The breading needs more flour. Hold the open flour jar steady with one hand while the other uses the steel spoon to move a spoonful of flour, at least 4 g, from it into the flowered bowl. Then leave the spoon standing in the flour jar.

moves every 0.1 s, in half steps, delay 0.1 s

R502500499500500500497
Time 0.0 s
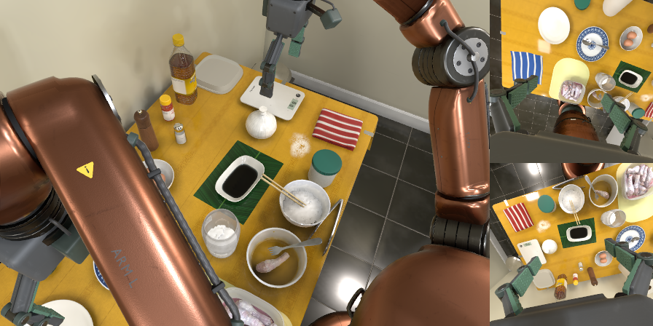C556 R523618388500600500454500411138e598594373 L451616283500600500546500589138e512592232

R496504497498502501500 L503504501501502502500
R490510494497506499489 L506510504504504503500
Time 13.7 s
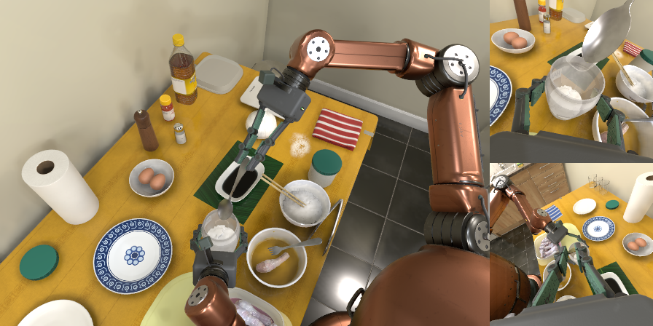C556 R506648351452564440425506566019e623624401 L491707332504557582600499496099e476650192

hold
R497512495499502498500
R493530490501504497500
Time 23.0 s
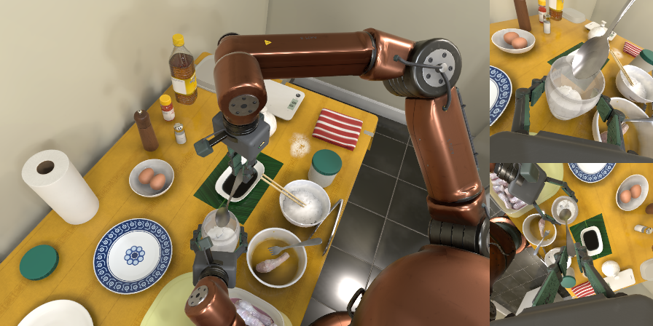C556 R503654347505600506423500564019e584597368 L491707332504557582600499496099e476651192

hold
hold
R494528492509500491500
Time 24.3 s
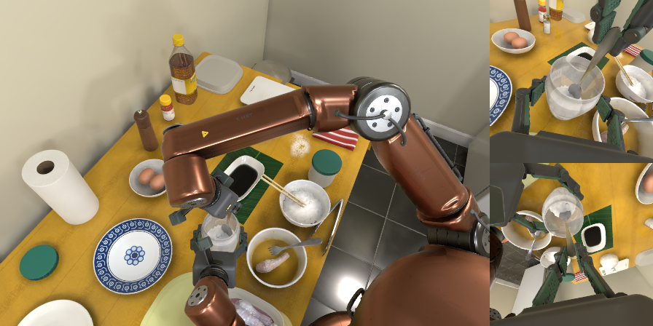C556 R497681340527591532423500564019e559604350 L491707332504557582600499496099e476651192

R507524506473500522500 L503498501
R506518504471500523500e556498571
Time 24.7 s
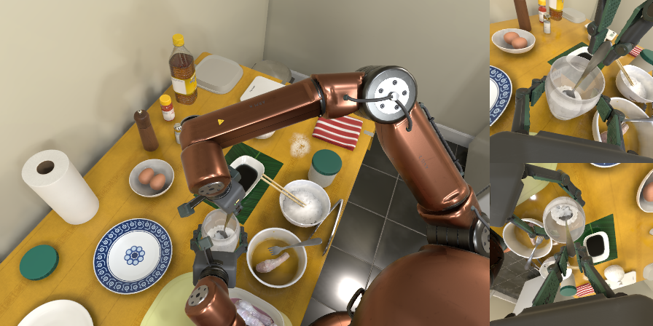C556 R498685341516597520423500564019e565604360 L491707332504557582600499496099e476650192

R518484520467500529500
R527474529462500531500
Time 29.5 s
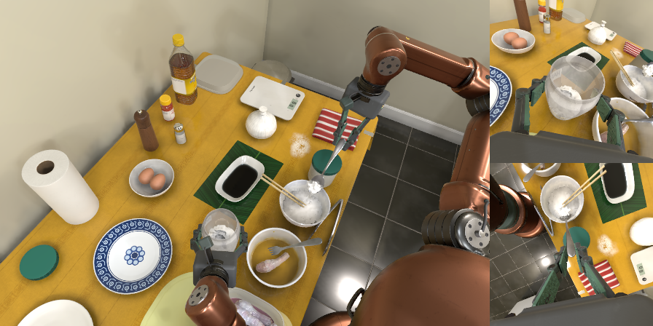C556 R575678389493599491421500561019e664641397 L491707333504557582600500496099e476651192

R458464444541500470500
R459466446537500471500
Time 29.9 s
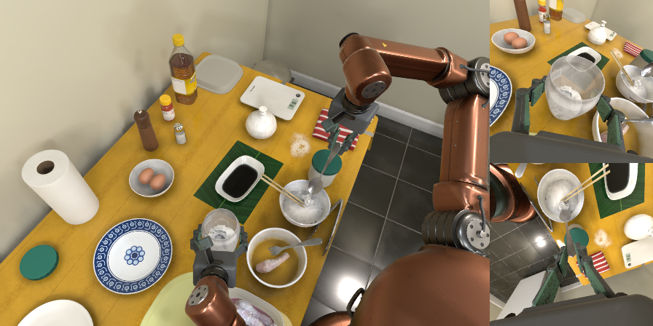C556 R568673381509599512421500561019e643633402 L491707333504557582600500496099e476651192

R486488480
R493494490506500495500
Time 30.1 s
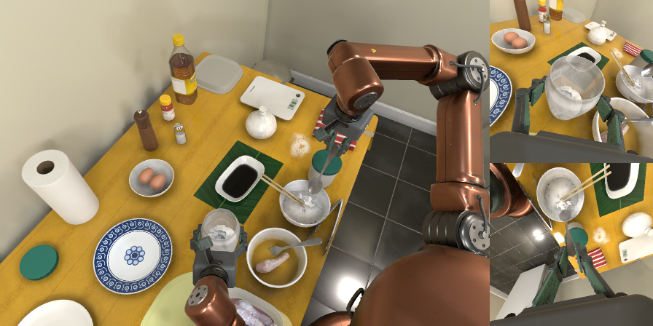C556 R566671378514597519421500561019e635629402 L491707333504557582600499496099e476651192

hold
hold
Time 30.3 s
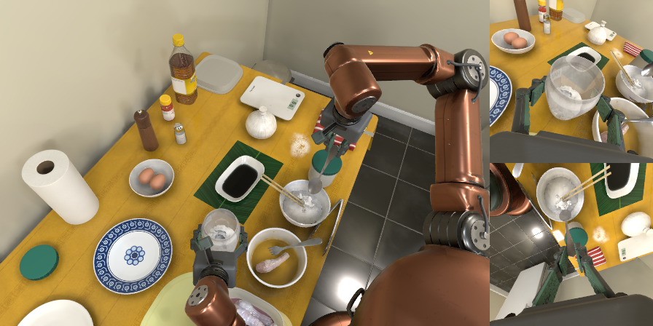C556 R566671378515597520421500561019e632628402 L491707333504557582600500496099e476651192

R502498499
hold
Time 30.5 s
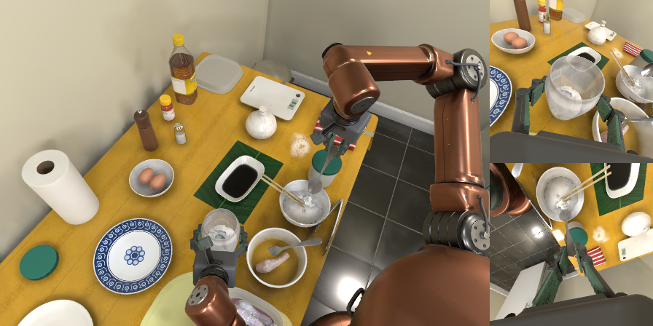C556 R566671378516597520421500561019e631628402 L491707333504557582600499496099e476651192

hold
hold
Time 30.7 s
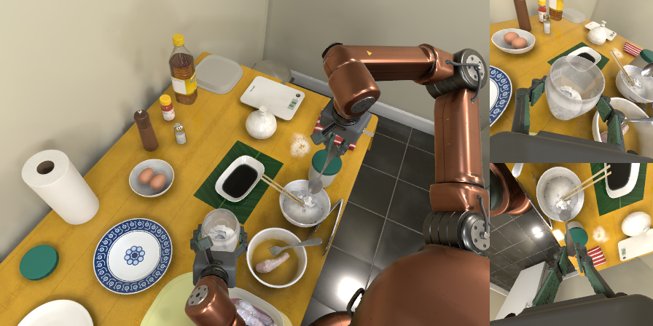C556 R566671378516597520421500561019e631628402 L491707333504557582600500496099e476651192

hold
hold
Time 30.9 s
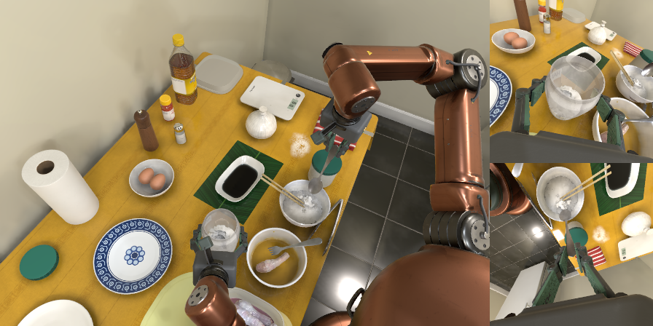C556 R566671378515597520421500561019e631628402 L491707333504557582600500496099e476651192

hold
hold
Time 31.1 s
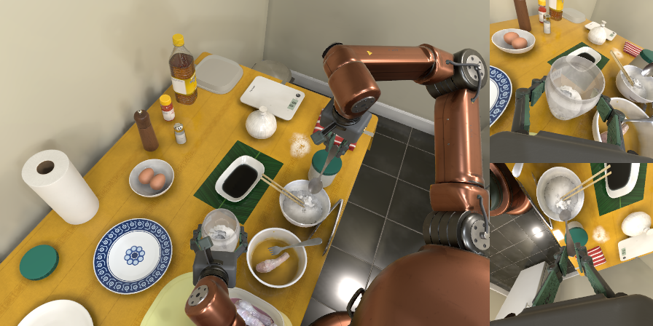C556 R566671378515597520421500561019e631628402 L491707333504557582600500496099e476651192

R498492501497500504500
R495484504491500509500
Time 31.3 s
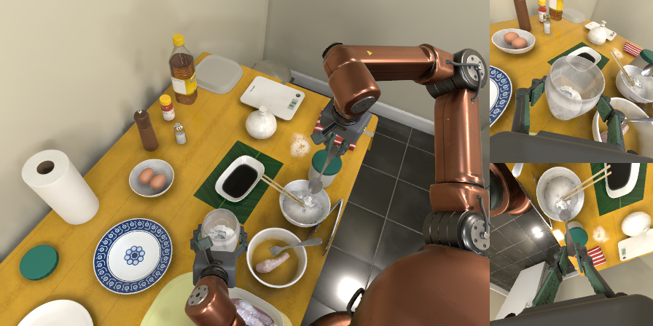C556 R566671378515597520421500561019e631628402 L491707333504557582600500496099e476651192

R492468511483500515500
R487456515474500521500
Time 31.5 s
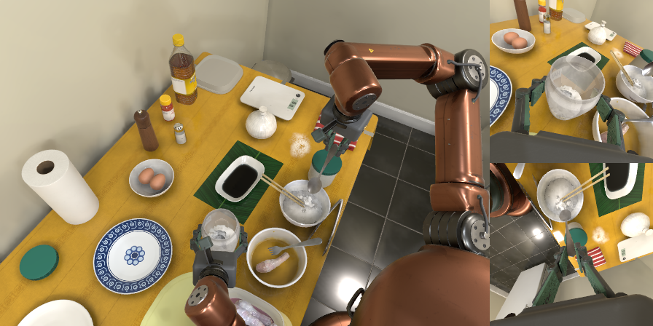C556 R565670378513597518421500561019e632628402 L491707333504557582600499496099e476651192

R475448512469500523500
R460444504469500523500
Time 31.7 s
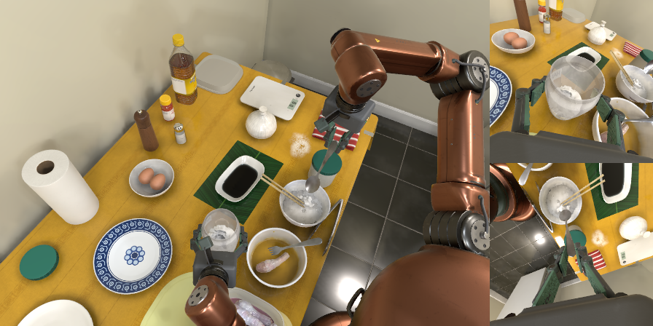C556 R564666379508599511421500561019e635629402 L491707333504557582600500496099e476651192

R436446486474502521500
R412452468481502516500
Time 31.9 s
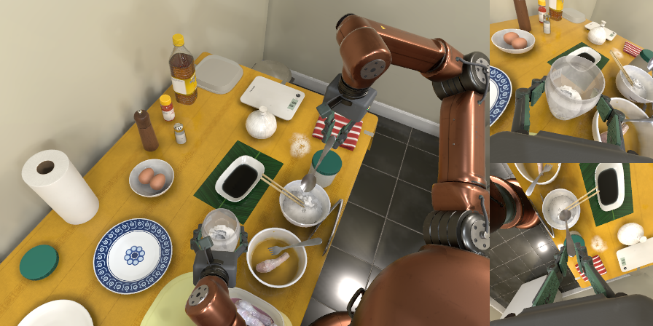C556 R561662380502600502421500561019e637629402 L491707333504557582600500496099e476651192

R391456452486502513500e413468494
R380458442489502510500e395460488
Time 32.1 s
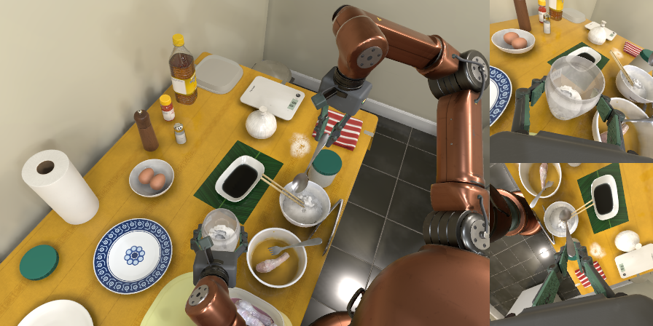C556 R555658377498600497421500562019e634628402 L491707333504557582600500496099e476651192

R373460438491502509500
R372462434493502508500
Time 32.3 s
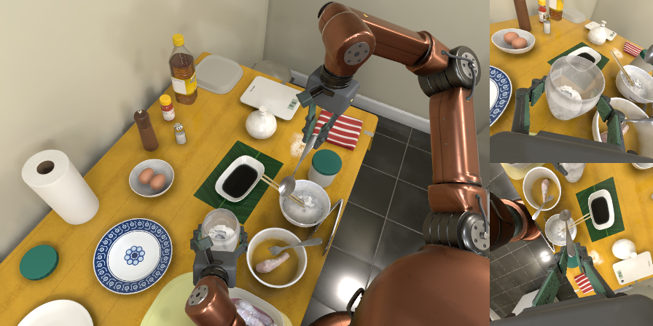C556 R545655373496600494421501562019e626625401 L491707333504557582600499496099e476651192

R371468433496502506500
R372474430501502502500
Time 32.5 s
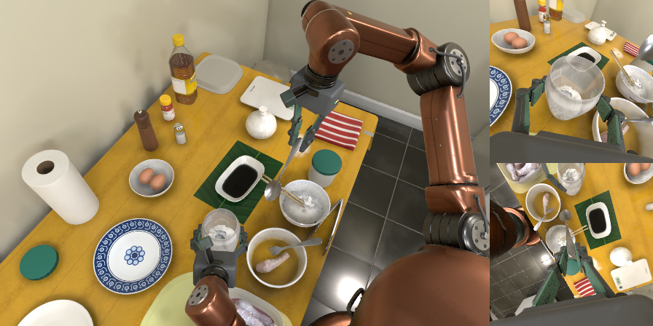C556 R535652368495600492422501562019e617622400 L491707333504557582600500496099e476651192

R375482426505502497500e363460445
R377492423512502492500
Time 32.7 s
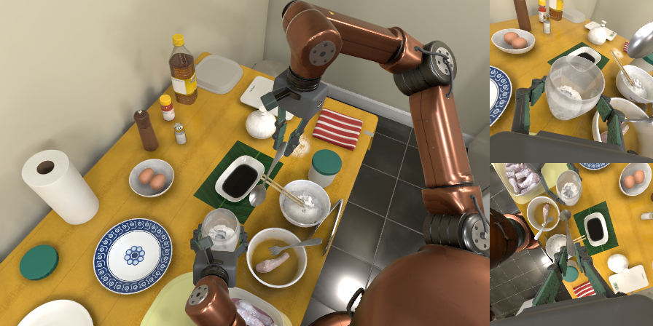C556 R526650363495600492422501563019e607620397 L491707333504557582600500496099e476651192

R386508423517502490500
R399526426522502485500
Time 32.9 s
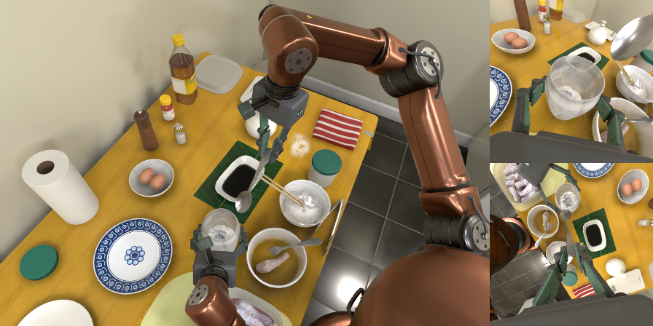C556 R516650357497600495422501563019e596617392 L491707333504557582600500496099e476651192

R418556435524502484500
R439582445524500484500
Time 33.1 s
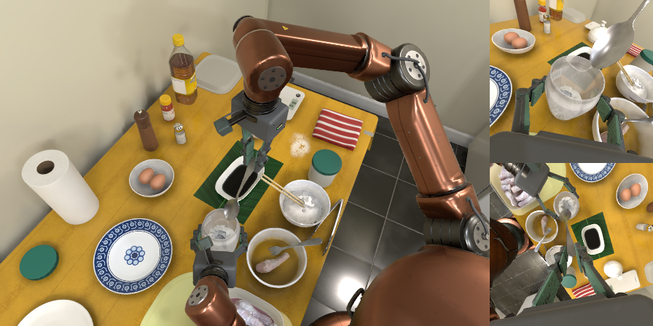C556 R508652351501600500423501563019e585615386 L491707333504557582600500496099e476651192

R457602456522500485500
R470610464518500487500e435522466
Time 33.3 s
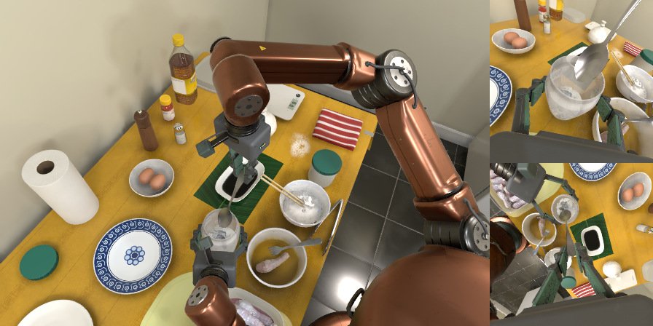C556 R503658347506600507423500564019e576614381 L491707333504557582600499496099e476651192

R477604469515500489500
R478594473512500492500
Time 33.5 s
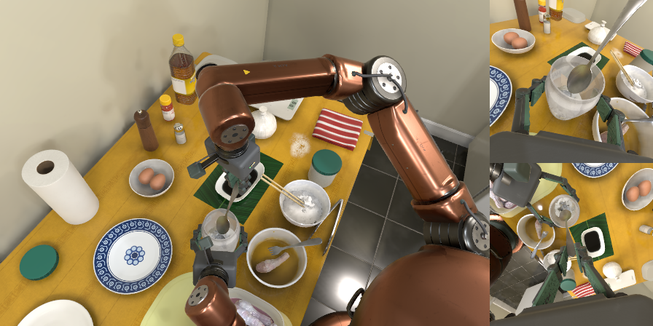C556 R501667344510599512423500564019e571616378 L491707333504557582600499496099e476651192

R481578474508500494500
R482568475
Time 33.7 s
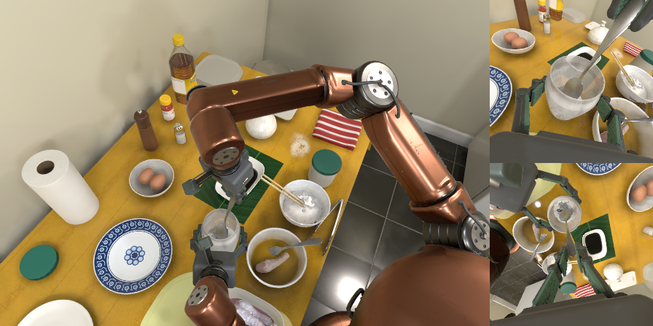C556 R499674342512598515423500564019e567618376 L491707333504557582600499496099e476651192

R482560475505500496500
R483554477
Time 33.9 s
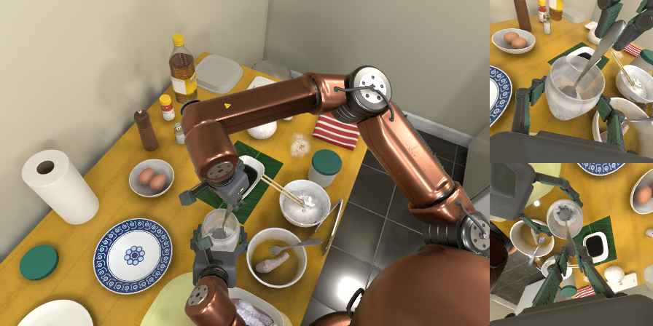C556 R498679340513598516423500564019e564620374 L491707333504557582600499496099e476651192

R484544481
R489530485502500499500
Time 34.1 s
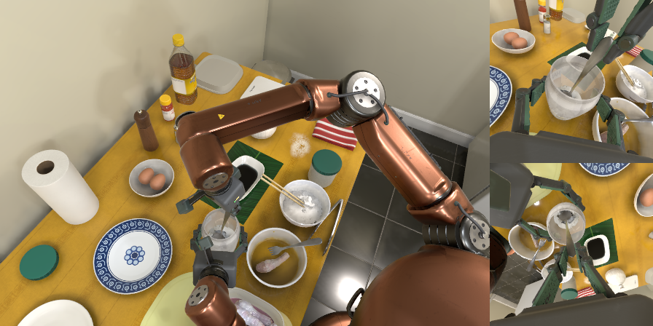C556 R496683339515597517423500564019e561622373 L491707333504557582600500496099e476651192

R494518492
R498508496
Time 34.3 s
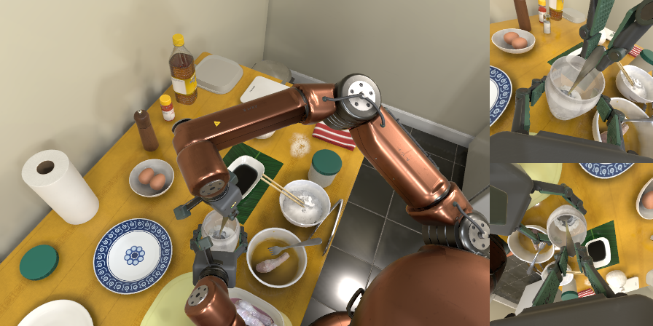C556 R495686338515597518423500564019e559623372 L491707333504557582600499496099e476651192

hold
hold
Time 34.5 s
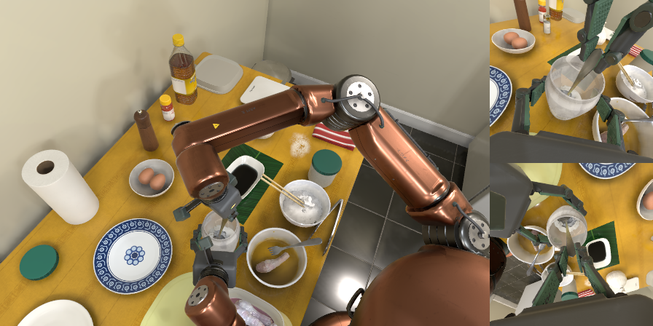C556 R495687337515597518423500564019e559624372 L491707333504557582600499496099e476651192

hold
R502498499500500500521
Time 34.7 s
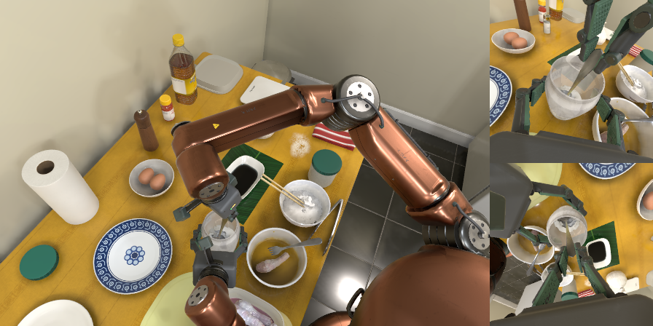C556 R495687337515597518423500564019e559624372 L491707333504557582600499496099e476651192

hold
hold
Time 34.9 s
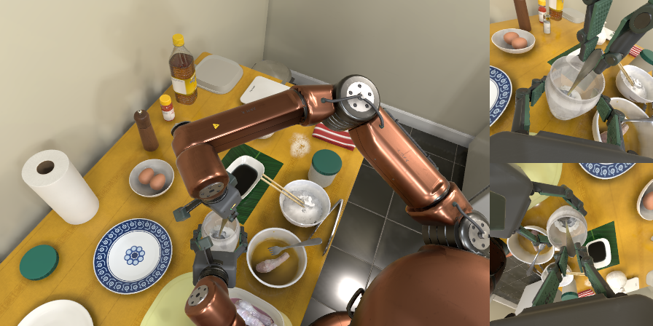C556 R495687337515597518423500564022e559624372 L491707333504557582600499496099e476651192

hold
hold
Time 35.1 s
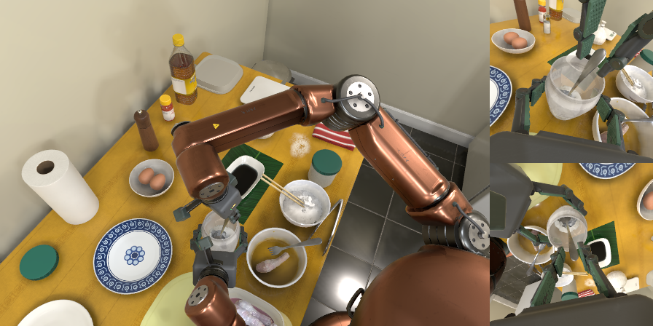C556 R495687337515597518423500564037e559624372 L491707333504557582600499496099e476651192

hold
L502498499501500502539
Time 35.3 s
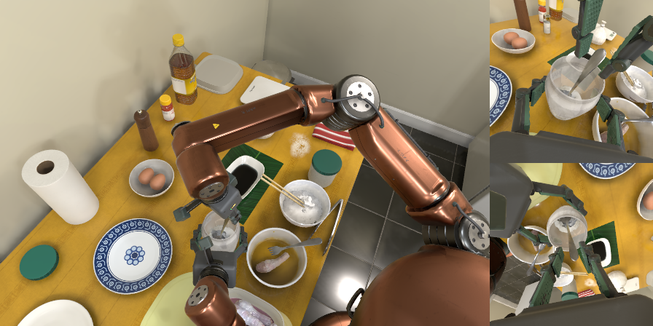C556 R495687337515597518423500564040e559624372 L491707333504557582600499496099e476651192

R500492500
R503482501
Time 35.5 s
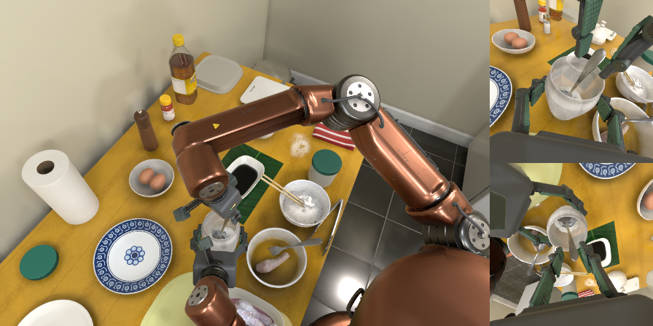C556 R495687337515597518423500564040e559624372 L491707333504557582600500496102e476651192

R504462503
R507442506500500500504 L499500498
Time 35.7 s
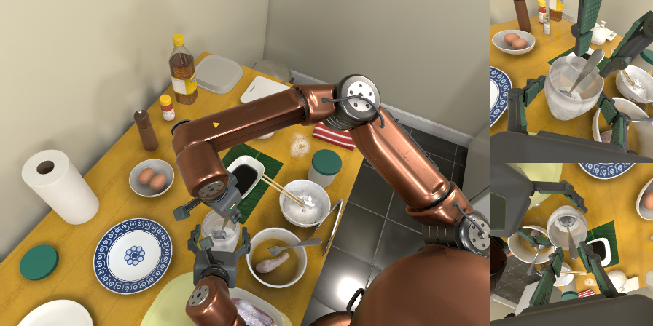C556 R495685337515597518423500564040e559623372 L491707333503557582600500496117e476651192

R510428511495500504500 L501498497e503488501
R515420517489500510511 L500498496e503486496
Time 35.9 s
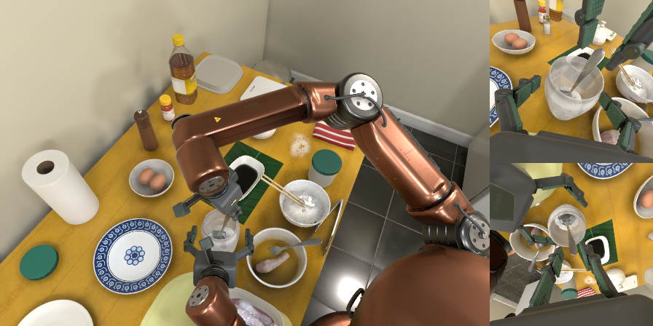C556 R496681338515597518423500564042e560622371 L491707332503557582600500496134e476651192

R524420528480500518500 L500492491e505484491
R532422536472500524510 L499488485e507484486
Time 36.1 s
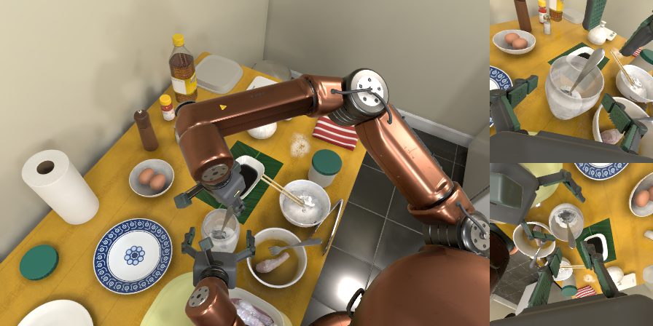C556 R496675339512598515423500564051e562620372 L491707332503557582600500496138e476650192

R536426543467500529500 L499476465e515470466
R538430542464500528505 L500460445e525454442
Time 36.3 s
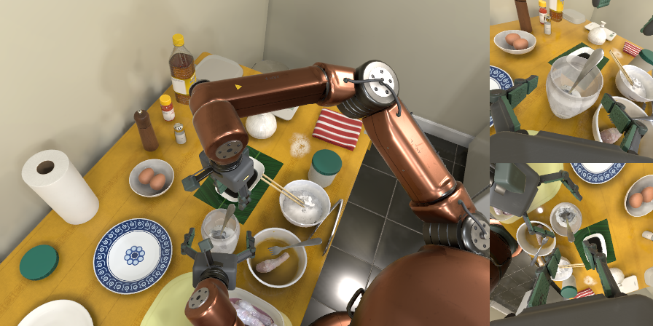C556 R499669342506600508423499564057e568619377 L491706331503557582600500496138e477649191

R533442537469500523500 L499444423
R526456527475500518500 L498436410
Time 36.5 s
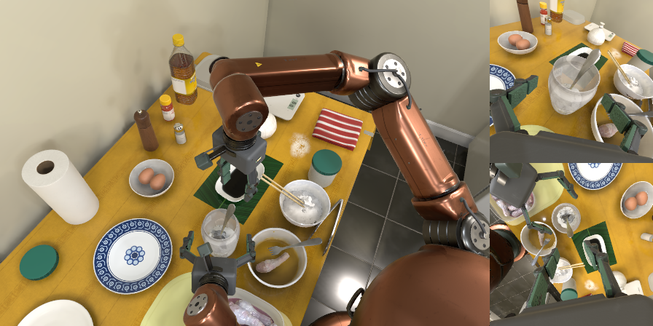C556 R502664345498600498423499564060e576619384 L491703327503557582600500496138e478646187

R517472516485500511500 L496434407
R508484507 L498436410
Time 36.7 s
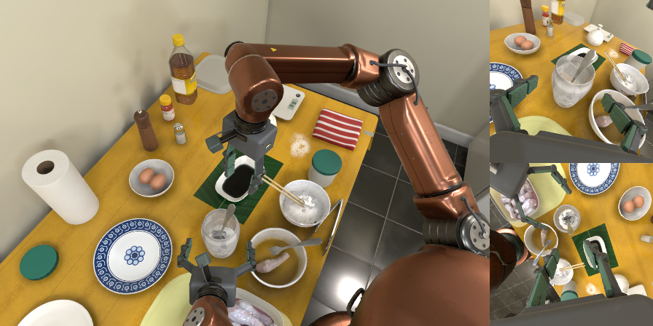C556 R504660348493599492423500564060e582620388 L490698320503557582600500496138e481641180

L498446426
R501498502498500501500 L500460443
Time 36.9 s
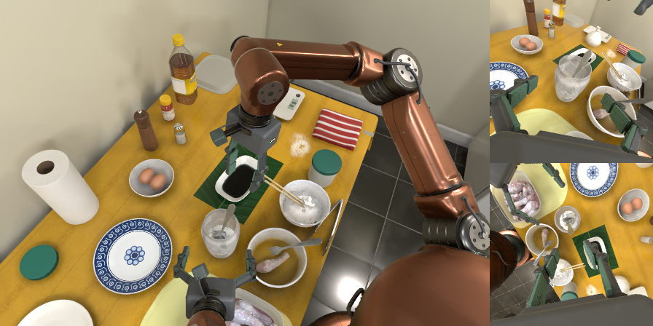C556 R504659348491599490423500564060e585620390 L490693313503557582600500496138e486636173

L501476464
R501500502
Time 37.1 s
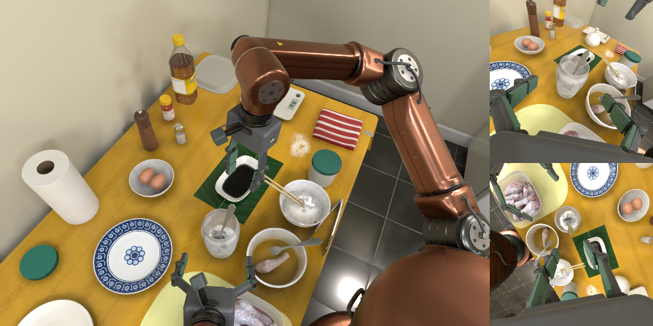C556 R504659348491599490423500564060e585620390 L490690308503557582600500496138e491632168

hold
hold
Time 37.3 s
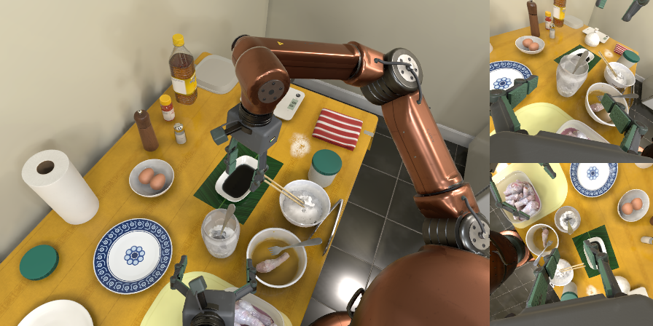C556 R504659348491599489423500564060e585621390 L490690307503557582600500496138e492630166

L500498500
hold
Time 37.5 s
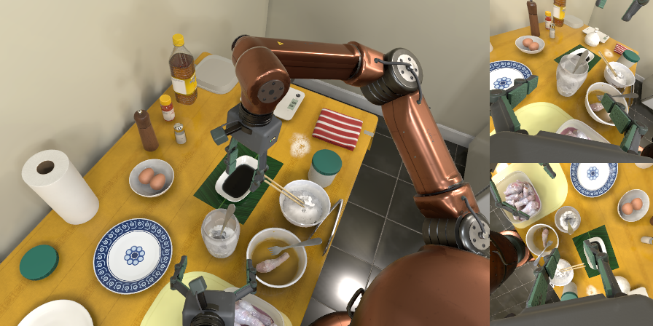C556 R504659348491599489423500564060e585621390 L490690307503557582600500496138e493630166

hold
hold
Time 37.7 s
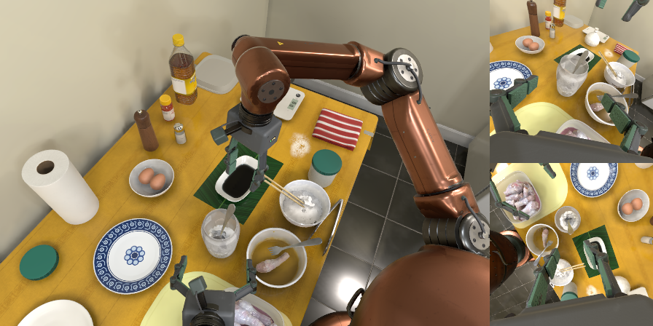C556 R504659348491599489423500564060e585621390 L490689307503557582600500496138e493630166

hold
hold
